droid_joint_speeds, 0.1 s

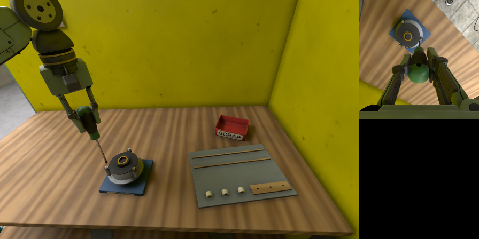R joints -80 112 63 96 63 112 97, 619 197 261, 0 0 -100, -83 56 0, 31. Torso joints 607. Base. Camera 359 -165 511, 75 30 -58, 33 -94 -6

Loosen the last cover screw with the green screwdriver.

[-0.08, 0.05, 0.02, 0.07, -0.07, -0.07, 2.04, 0.82, 0.006, 0.000, 0.000, 0.00]
